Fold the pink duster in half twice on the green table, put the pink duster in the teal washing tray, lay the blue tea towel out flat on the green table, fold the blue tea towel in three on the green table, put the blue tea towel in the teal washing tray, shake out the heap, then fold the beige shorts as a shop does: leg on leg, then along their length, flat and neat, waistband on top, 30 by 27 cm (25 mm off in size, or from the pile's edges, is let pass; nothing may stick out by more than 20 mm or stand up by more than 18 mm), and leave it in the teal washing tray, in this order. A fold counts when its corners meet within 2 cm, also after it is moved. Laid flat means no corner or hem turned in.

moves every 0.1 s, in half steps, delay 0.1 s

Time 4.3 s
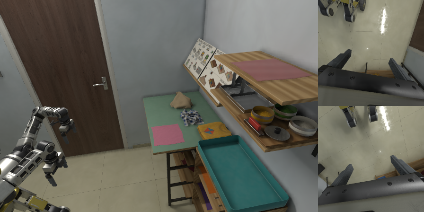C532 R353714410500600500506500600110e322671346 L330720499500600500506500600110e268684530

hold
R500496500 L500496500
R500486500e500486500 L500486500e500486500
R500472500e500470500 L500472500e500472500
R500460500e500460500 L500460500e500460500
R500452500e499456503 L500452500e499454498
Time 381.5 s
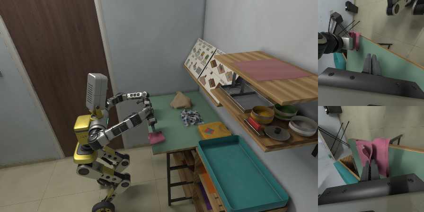C532 R480756540524572435475570567004e448695509 L465748596513562422490579561003e389728655

R501504502
R499506503497500499500
R498510505495500498500
R497512508495500498500
R497512508495500498500
R497510508495500498500
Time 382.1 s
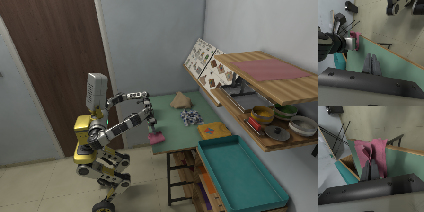C532 R480758541525570433476572566004e448697512 L465748596513562422490579561003e389728655

R496508506495500498500
R499506503
R501504502
hold
hold
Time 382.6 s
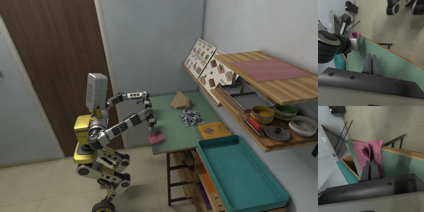C532 R479760542526567431477574563004e446699515 L465748596513562422490579561003e389728655

hold
R500498500500500500503
R501496497500500500508
R500496496
R502494495
hold
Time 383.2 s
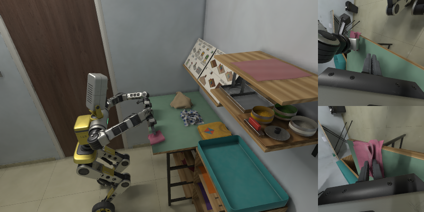C532 R479759542526567431477574563012e447699514 L465748596513562422490579561003e389728655

R501498497
hold
R500498500500500500503
R500500500
hold
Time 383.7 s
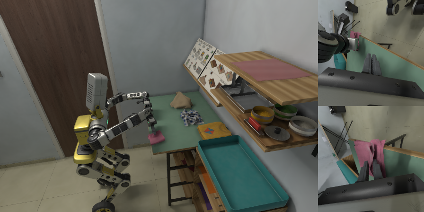C532 R480758541526567431477574563015e447698513 L465748596513562422490579561003e389728655

hold
hold
R498498505
R496496511
R494496516
R493496518
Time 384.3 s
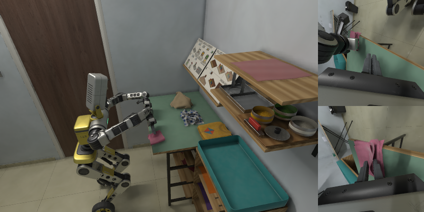C532 R479758543526567431477574563015e446699514 L465748596513562422490579561003e389728655

R492496521505500502500
R491496524511500504500
R491492524515500504500
R494490520518500507500
R496488515520500506500
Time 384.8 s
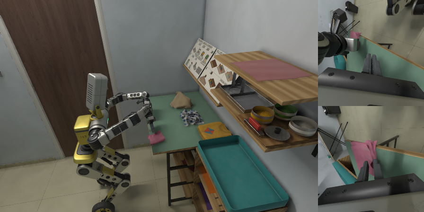C532 R477756549524574437475568569015e445698516 L465748596513562422490579561003e389728655

R496486511518500507500
R498486505513500505500
R499492503511500504500
R499496503e500488496
hold
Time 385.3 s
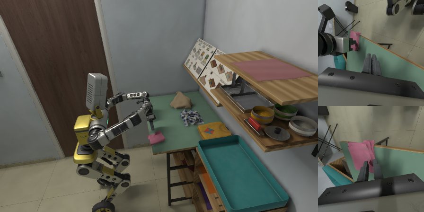C532 R476753551520583448471556578015e447695511 L465748596513562422490579561003e389728655

hold
hold
R500498496505500502500
R498498490511500504496
R495496485516500506500
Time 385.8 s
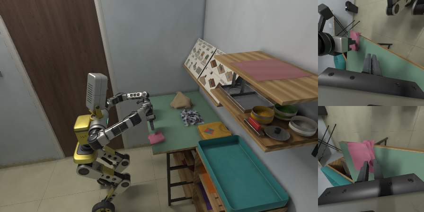C532 R476753550519584450471554579015e447693510 L465748596513562422490579561003e389728654

R495496483521500508500
R494498481524500509500
R496500480526500510497
R496502480528500510500
R493504479526500510500
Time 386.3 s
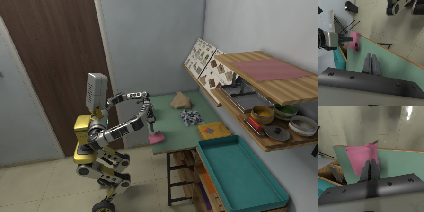C532 R475753545512594469467533589005e453691494 L465748596513562422490579561003e389728654

R493508479524500509500
R496512480521500508500
R497516482521500508500
R495518485521500508500
R498522490517500508500
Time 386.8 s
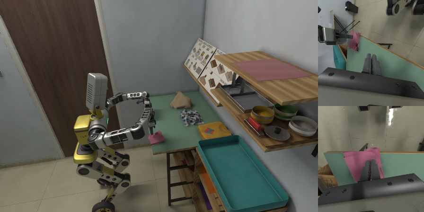C532 R473756540504600491465510593005e456694476 L465748596513562422490579561003e389728655

R499524494513500505500e501514473
R498526496508500503500
R499522498
R500518500503500501500
R501512502502500499497
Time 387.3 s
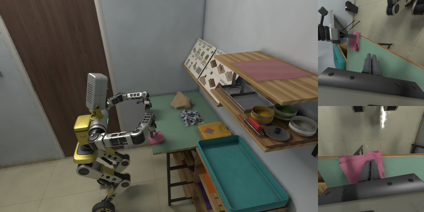C532 R473762539500600500465501594005e457698469 L465748596513562422490579561003e389728654

R500506500500500500500
hold
R500504500498500501507
hold
hold
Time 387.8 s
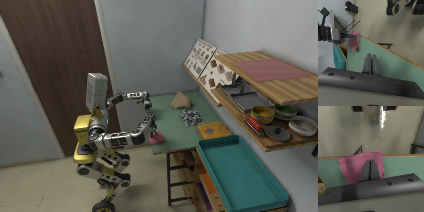C532 R473762539500600500465500594004e457699469 L465748596513562422490579561003e389728655

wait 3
R499504503
R495504504
R494504507
R494504507
R494504507
R494506507
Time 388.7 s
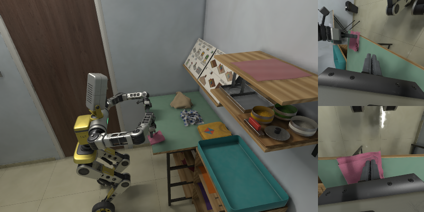C532 R472762540500600500465500594004e457699470 L465748596513562422490579561003e389728655

R494506507500500500497
hold
hold
R498504501501500502507
hold
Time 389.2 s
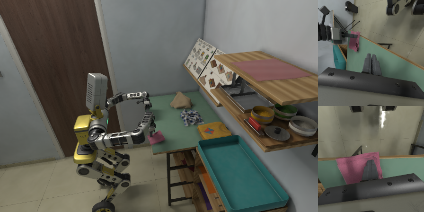C532 R472762541501600500465500594000e457699471 L465748596513562422490579561003e389728655

hold
hold
hold
R499498498
R499490498
R498480501
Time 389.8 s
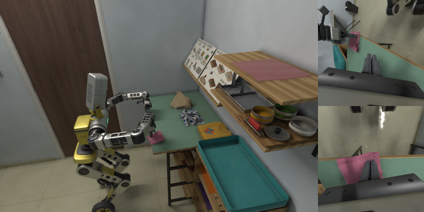C532 R472762540500600500466500594004e457699470 L465748596513562422490579561003e389728654

R498472501499500498505
R496468500
R493470499500500500506
R494478501
R496486500
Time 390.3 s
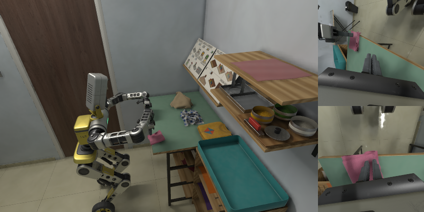C532 R470755540501600500465500594010e456696470 L465748596513562422490579561003e389728655

hold
R498498501
hold
R500500500
hold
R497498499498494496500
R496494500499488492505
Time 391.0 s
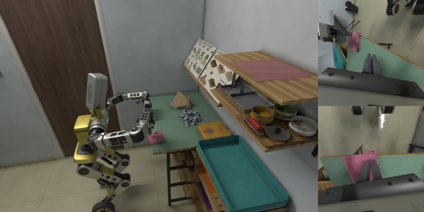C532 R470753540500600500465500594010e456695470 L465748596513562422490579561003e389728655

R493492499499484487500e495482493
R493490499500480485503
R491490500499476483500
R491490500500474480504
R489492500500474480500
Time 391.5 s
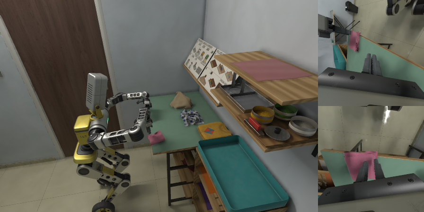C532 R468751540513599500451506587018e455691468 L465748596513562422490579561003e389728655

R489494500498476481503
R489496500498476481500
R491498500498474479503
R490498498495476478500
R490500498492480477503
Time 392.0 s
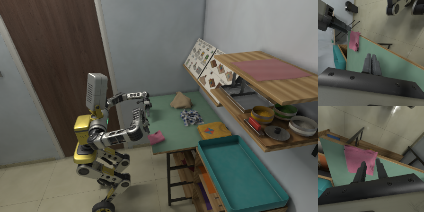C532 R465750540531595504433518572028e454688466 L465748596513562422490579561003e389728655

R488504498490480478500
R488504498490480478500e494480516
R488504498490480478500
R488506498490480478505
R488508498490480476500
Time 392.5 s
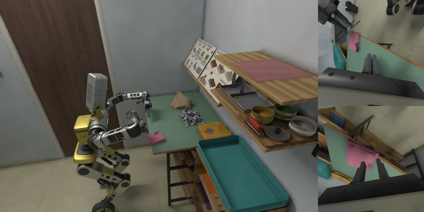C532 R462750540550587505427539556031e453684470 L465748596513562422490579561003e389728655

R488508498490480476503
R489508500490480478500
R492508501490480478500
R492510501490480478500
R492510501490480476505
